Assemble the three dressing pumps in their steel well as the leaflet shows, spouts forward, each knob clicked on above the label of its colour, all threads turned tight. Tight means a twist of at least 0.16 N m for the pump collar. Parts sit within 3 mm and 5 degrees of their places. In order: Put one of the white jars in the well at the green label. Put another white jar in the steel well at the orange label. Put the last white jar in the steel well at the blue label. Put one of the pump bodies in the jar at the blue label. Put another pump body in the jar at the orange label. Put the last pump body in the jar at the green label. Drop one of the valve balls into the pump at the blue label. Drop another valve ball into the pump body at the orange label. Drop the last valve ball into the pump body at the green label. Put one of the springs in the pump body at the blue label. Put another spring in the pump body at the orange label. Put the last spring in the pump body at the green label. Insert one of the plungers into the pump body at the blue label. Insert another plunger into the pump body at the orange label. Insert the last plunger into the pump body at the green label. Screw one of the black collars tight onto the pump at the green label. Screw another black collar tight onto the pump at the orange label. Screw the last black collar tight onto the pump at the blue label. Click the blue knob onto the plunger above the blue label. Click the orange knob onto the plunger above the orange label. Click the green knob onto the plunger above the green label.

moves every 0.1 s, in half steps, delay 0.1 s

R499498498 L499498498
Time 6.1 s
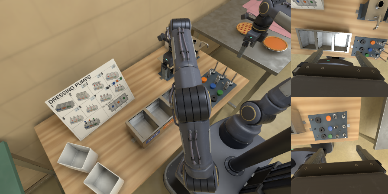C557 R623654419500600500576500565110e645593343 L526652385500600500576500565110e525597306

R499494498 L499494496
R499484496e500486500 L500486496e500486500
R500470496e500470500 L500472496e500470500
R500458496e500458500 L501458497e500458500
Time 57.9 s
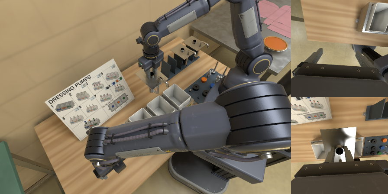C557 R496656378500600500576500565029e565567395 L468656280500600500576500565109e537559277

R460506397
R459504400
R462504407
R469502420
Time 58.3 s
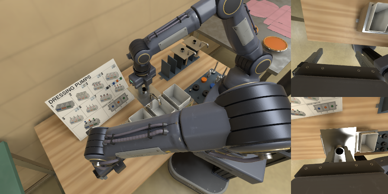C557 R487658356500600500576500565029e555574382 L468656280500600500576500565109e537559277

R478500444
R486498465
R497498486
hold
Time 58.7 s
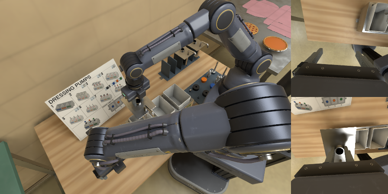C557 R482659346500600500576500565029e552578377 L468656280500600500576500565109e537559277

R503496501
hold
R503500501
R503512501
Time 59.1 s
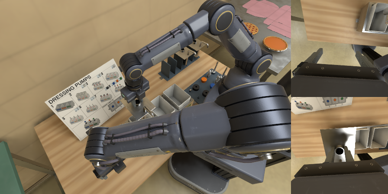C557 R482659345500600500576500565029e552579377 L468656280500600500576500565109e537559277

R503532501
R503558503
R503574503
R503576501499500498500e473532502
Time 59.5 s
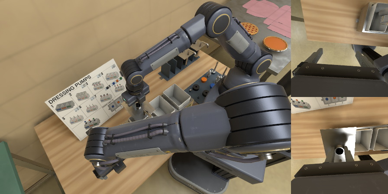C557 R482668346500600500576500565029e550580376 L468656280500600500576500565109e537559277

R504566500
R504548500
R504528500 L504498500
R503510501
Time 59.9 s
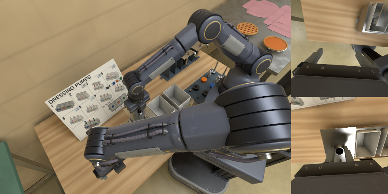C557 R482682346500600500576500565029e545586376 L468656280500600500576500565109e537559277

hold
hold
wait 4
R512510491
R519522482
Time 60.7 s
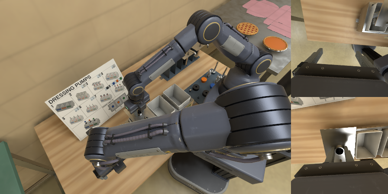C557 R482682346500600500576500565029e545587376 L468656280500600500576500565109e537559277

R523530476
R522530479
R517528487
R509522495
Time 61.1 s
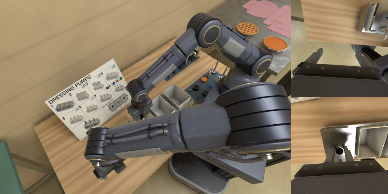C557 R486689341500600500576500565029e545588373 L468656280500600500576500565109e537559277

R504516500
R503514501
R503506501
hold
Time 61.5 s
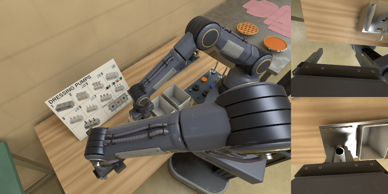C557 R487693341500600500576500565029e543590372 L468656280500600500576500565109e537559277

hold
R503500501501500502512
hold
hold
hold
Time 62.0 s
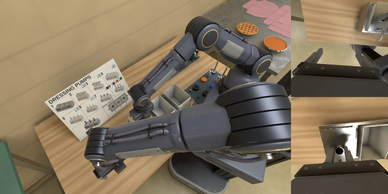C557 R487694341500600500576500565038e543590372 L468656280500600500576500565109e537559277

hold
hold
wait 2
R504480500
R504460500500500500504
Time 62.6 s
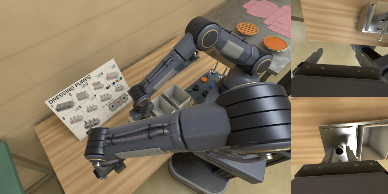C557 R487694341500600500576500565041e544589372 L468656280500600500576500565109e537559277

R507444508
R512440521
R526448550
R539462579
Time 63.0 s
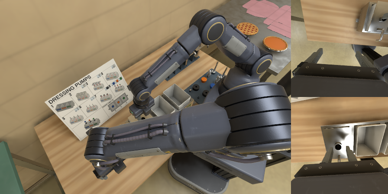C557 R488682343500600500576500565045e549581376 L468656280500600500576500565109e537559277

R551476605
R559488614
R562498617
R561502618
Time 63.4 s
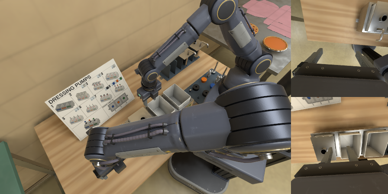C557 R499678365499600500576501565045e559572391 L468656280500600500576500565109e537559277

R561502618e545478573
R561502620e547482572
R561504620e547484567
R560504616
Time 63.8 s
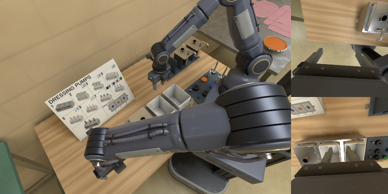C557 R511679390500600500576501565045e569567406 L468656280500600500576500565109e537559277

R561504620
R561504618
R561504620
R560504616
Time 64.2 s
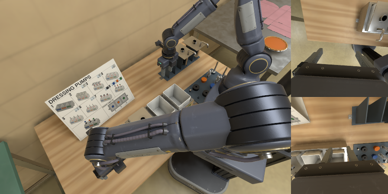C557 R524680415500600500576501565045e580565417 L468656280500600501576500565109e537559277

R558504617
R561506620
R561506620
R558504617
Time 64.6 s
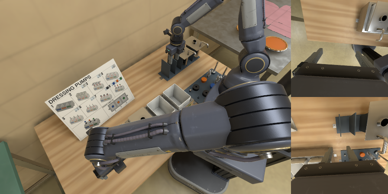C557 R534682436500600500576501565045e587566424 L469656280500600500576500565109e537559277

R557502613
R554504608
R548504591
R540502575
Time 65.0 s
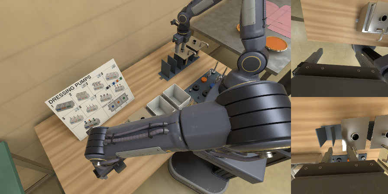C557 R547683463500600499576501565045e595569433 L469656280500600500576500565109e537559277

R526500552
R517500534
R510500515
hold
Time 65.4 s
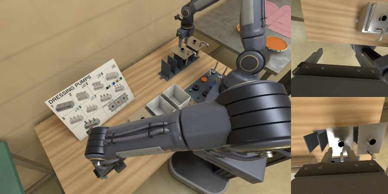C557 R553683473500600500576500565045e596571436 L469656280500600500576500565109e537559277

hold
hold
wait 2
R499498498
hold
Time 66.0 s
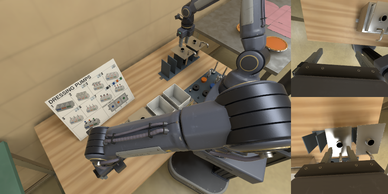C557 R553683473500600500576500565045e596571436 L469656280500600500576500565109e537559277

hold
hold
R502514499
R503532497
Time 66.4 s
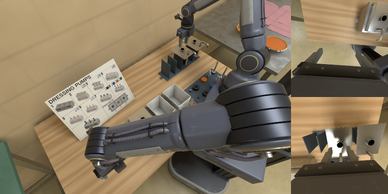C557 R552684473500600500576500565045e595571436 L469656280500600500576500565109e537559277

R503546497
R501548497
R502542499
R502528499
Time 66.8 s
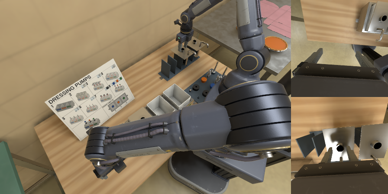C557 R552694472500600500576500565045e591575440 L469656280500600500576500565109e537559277

R502514499
hold
hold
R502498499500500500470
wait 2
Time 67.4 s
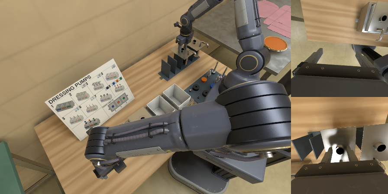C557 R552696472500600500576500565045e591576440 L469656280500600500576500565109e537559277

hold
hold
hold
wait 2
R501478497
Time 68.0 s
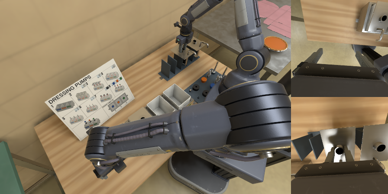C557 R553696472500600500576500565029e591576440 L469656280500600500576500565109e537559277

R499454498
R500424500
R502400499
R502386499
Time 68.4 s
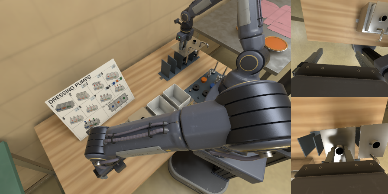C557 R552685472500600500576500565029e596570435 L469656280500600500576500565109e537559277

R500384500
R499392496
R498404488
R486422465
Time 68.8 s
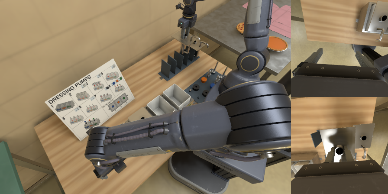C557 R552662472500600500576500565029e604563427 L469656280500600500576500565109e537559277

R476444438
R464466413
R459480400
R458492396
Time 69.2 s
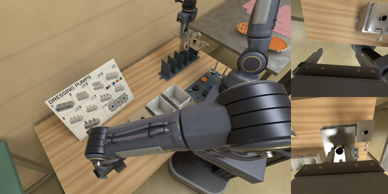C557 R546652458500600500576500565029e607560421 L469656280500600500576500565109e537559277

R457500394
R458504396
R457504394
R458504396
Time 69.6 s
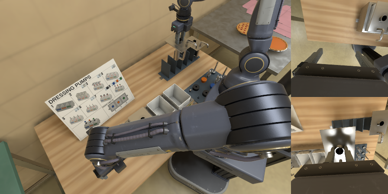C557 R537653436500600500576500565029e604559418 L469656280500600500576500565109e537559277

R457506394498502501500
R458508396
R457508394
R458506396e447508484
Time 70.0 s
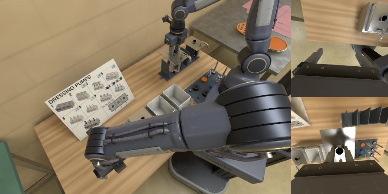C557 R527655415500600500577500564029e595559415 L468656280500600500576500565109e537559277

R458506396e443510481
R459506398500500500500
R458506396
R459504398
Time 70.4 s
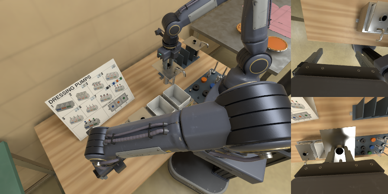C557 R517657393500600500577499564029e583561409 L468656280500600500576500565109e537559277

R458504396
R463504409
R470502422
R479500446
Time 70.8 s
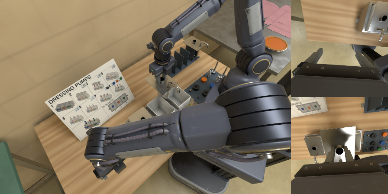C557 R508658372500600501577499564029e571564400 L468656280500600500576500565109e537559277

R488498468
R496498484
hold
hold
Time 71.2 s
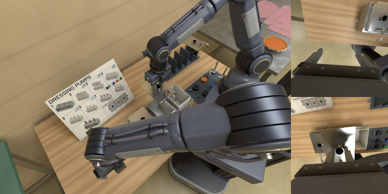C557 R506659366500600500577500564029e569565397 L468656280500600500576500565109e537559277

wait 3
R503496503
R504496505
hold
hold
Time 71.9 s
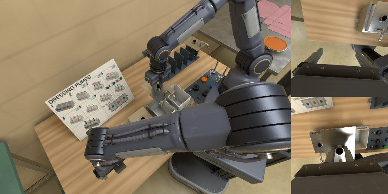C557 R506659366500600500577500564029e569565398 L468656280500600500576500565109e537559277

hold
R504514499
R504534499
R503560501
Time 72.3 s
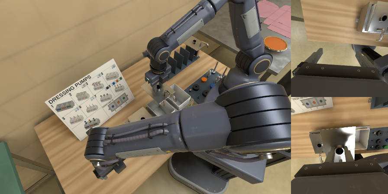C557 R506662366500600500577500564029e568566397 L468656280500600500576500565109e537559277

R503576503
R503576503
R504564500
R503546501
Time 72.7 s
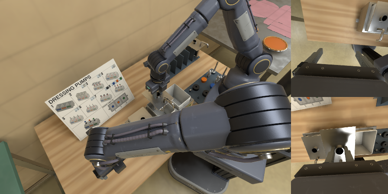C557 R506678366500600500577500564029e560571395 L468656280500600500576500565109e537559277

R504530500
hold
R503500501
R503496501498500501500
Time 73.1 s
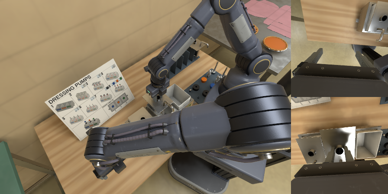C557 R506682366500600500577500564029e558572395 L468656280500600500576500565109e537559277

hold
hold
R502496499
hold
hold
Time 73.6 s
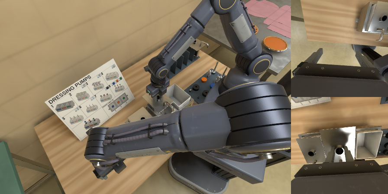C557 R506682366500600500577500564029e558572395 L468656280500600500576500565109e537559277

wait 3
R503496501
hold
hold
R512508491
R519522482
R525532475e484512487
R523532476
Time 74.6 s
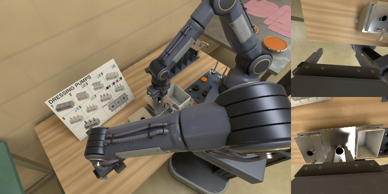C557 R507685364500600500577500564029e558573394 L468656280500600500576500565109e537559277

R516526485
R510520494
R504518499
R502514499
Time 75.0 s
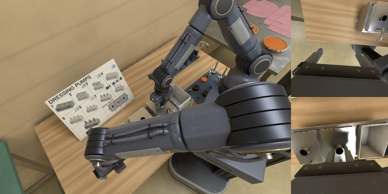C557 R510692361500600500577500564029e554576391 L468656280500600500576500565109e537559277

R503508501
hold
hold
hold
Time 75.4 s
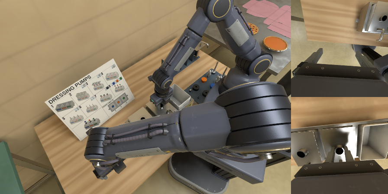C557 R510694361500600499577500564029e553576391 L468656280500600500576500565109e537559277

hold
R501500502500500500512
hold
hold
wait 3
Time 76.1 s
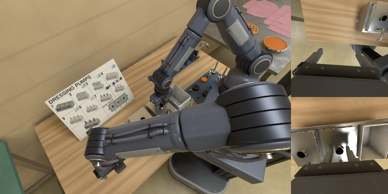C557 R510694361500600499577500564041e553577391 L468656280500600500576500565109e537559277

hold
R504498500
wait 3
R503480501
R503460503500500500504
R505444509
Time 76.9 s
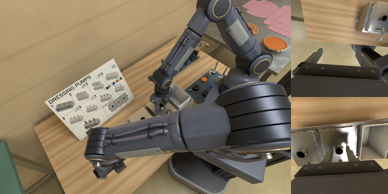C557 R510691361500600499577500564041e555574392 L468656280500600500576500565109e537559277

R512440521
R528448549
R542462580
R553478604
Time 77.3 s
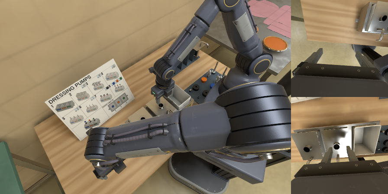C557 R513681366500600500577500564045e562569396 L468656280500600501576500565109e537559277

R558490611
R560498616
R561502618
R561504620
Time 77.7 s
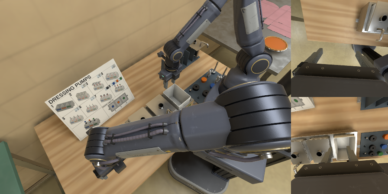C557 R526679392500600499577500564045e579563412 L468656280500600501576499565109e537559277

R561504620
R561504618503498501500
R561504620
R560504616
